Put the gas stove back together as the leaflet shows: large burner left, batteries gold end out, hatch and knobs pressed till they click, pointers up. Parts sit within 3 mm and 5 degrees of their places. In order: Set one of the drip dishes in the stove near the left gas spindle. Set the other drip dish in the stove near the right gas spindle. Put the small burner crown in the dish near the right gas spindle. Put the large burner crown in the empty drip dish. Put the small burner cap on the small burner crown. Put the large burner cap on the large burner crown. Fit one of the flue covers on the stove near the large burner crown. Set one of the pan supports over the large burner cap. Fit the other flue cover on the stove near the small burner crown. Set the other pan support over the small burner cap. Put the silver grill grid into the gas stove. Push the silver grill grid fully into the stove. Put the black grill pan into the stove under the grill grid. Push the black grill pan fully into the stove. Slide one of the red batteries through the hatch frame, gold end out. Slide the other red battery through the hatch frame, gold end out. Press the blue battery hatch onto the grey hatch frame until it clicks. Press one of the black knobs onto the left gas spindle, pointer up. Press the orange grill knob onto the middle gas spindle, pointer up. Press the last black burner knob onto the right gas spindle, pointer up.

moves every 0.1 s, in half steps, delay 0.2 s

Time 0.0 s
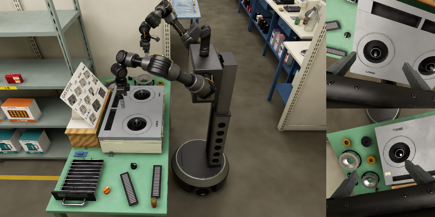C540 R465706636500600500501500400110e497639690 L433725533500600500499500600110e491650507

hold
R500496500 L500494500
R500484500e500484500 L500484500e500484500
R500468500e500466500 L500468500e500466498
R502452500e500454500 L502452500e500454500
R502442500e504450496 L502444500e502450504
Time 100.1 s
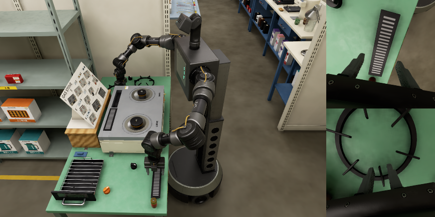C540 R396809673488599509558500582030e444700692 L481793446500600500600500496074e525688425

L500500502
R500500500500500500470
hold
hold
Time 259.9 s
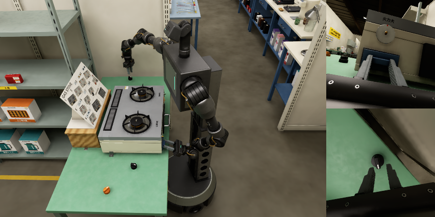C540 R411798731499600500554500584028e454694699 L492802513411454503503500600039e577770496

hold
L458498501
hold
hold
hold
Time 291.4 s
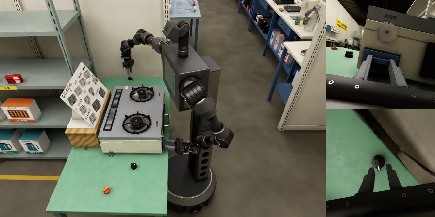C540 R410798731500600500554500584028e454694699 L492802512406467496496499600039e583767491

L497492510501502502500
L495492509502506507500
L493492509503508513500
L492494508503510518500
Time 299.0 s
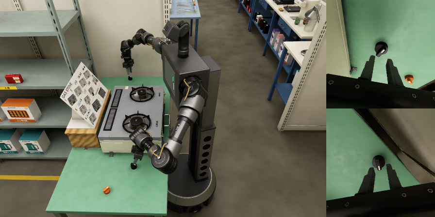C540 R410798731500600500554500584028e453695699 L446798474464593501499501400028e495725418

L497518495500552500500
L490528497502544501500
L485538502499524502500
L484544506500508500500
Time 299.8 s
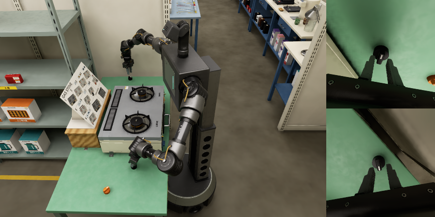C540 R410799731500600500554500584028e453695699 L443807475468594513462500407028e502728417

L501500498
hold
L500500500500500500472
hold
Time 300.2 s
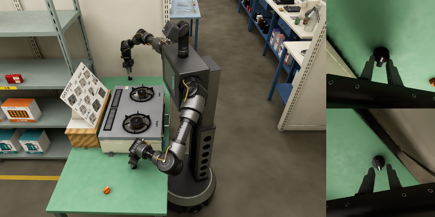C540 R410798731500600500554500584028e453695699 L442809475468594513462500407028e502729417

hold
hold
hold
L502480499502496501500
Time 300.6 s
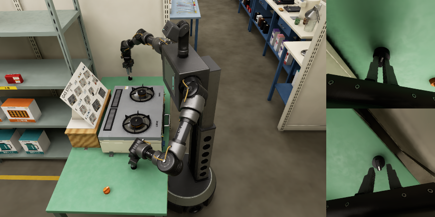C540 R410799731500600500554500584028e453695699 L442809475468594513462500407012e502730417

L506454493506490502500
L513446483513476504500
L525456472524460505500
L536470467532450505500
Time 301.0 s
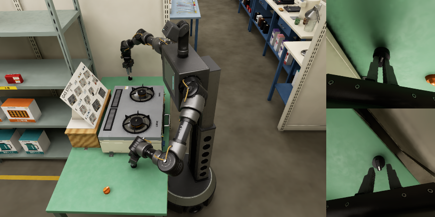C540 R410799731500600500554500584028e453695699 L442805475467593514465501406012e503727416

L544478469536446504500
L551484475538448504500
L553486482538448504500
L557492489539448503500
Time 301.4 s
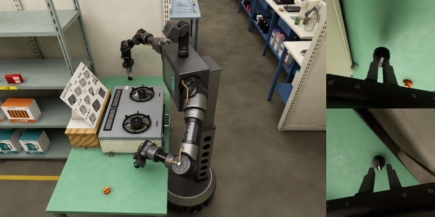C540 R410798731500600500554500584028e453695699 L450798468458588521501523403012e518723408

L558496493539448501500
L559500498539450501500
L560502502541452501500
L560504508542452499500
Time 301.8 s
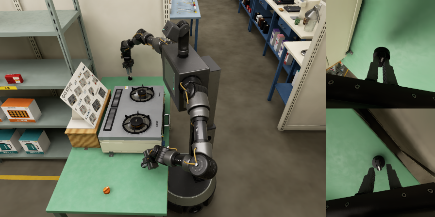C540 R410799731500600500554500584028e453695699 L462796466448581526534548419012e538718404

L559506512542452499500
L557506518542452499500
L559508521544452500500e535504508
L556506524544454498500e530512511
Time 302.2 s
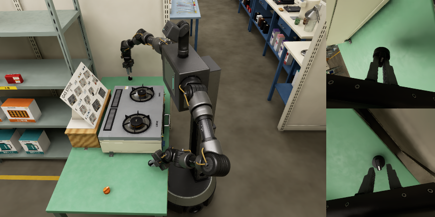C540 R410798731500600500554500584028e453695699 L474797468439573530557567453012e551714404

L555506526544454498500
L553506532544454498500
L552504535544454498500
L548502543546454498500
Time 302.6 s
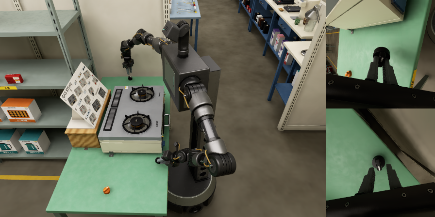C540 R410799731500600500554500584028e453695699 L486799473430565530567574496012e558716406

L547500546546454498500
L542498549546456500500
L537494552546456500500
L531490559548456501500
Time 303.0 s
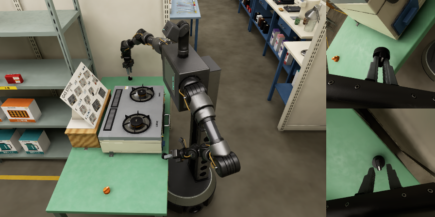C540 R410799731500600500554500584028e454695699 L495799480423558526563569536012e566726413

L526484561547458503500
L520478564546458505500
L513474564548460505500
L505470564550460508500e537554583
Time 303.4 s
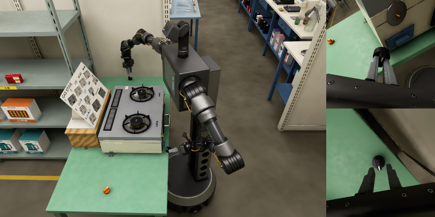C540 R410798731500600500554500584028e454695699 L502796493414548518543548577012e576737425

L499466562549462510500
L492464558549464510500
L489464553547468511500
L492474537533478509500
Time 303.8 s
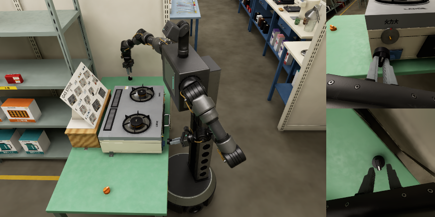C540 R410799731500600500554500584028e454694699 L503790506408539509517518597012e585748442

L495488517513490504500
L499498502
hold
hold
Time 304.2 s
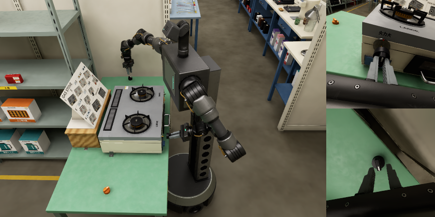C540 R410799731500600500554500584028e453695699 L501786513406534503503500600012e589754454

L500500500
L496500501501500498500
L490502499501500496500
L488502499501502496500
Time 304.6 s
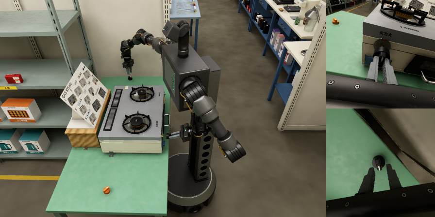C540 R410799731500600500554500584028e453695699 L502786512406534503503500600012e589753454

L488502499501502496500
L488502499
L488500499499500496500
L488500499
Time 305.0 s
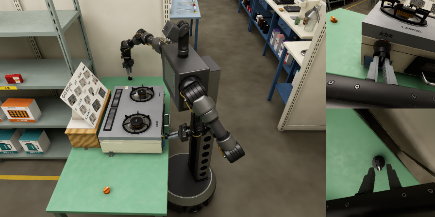C540 R410799731500600500554500584028e453695699 L500786512407536504504499600012e588754454

L487500501
L487500501
L487500501
L487500501
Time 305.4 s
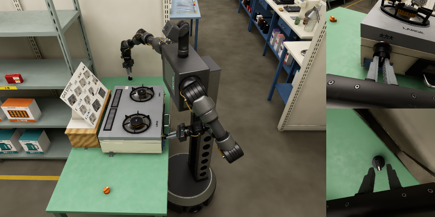C540 R410799731500600500554500584028e453695699 L497786512408538504504500600012e586755455

L487500501
L487500501
L488500499
L484500500
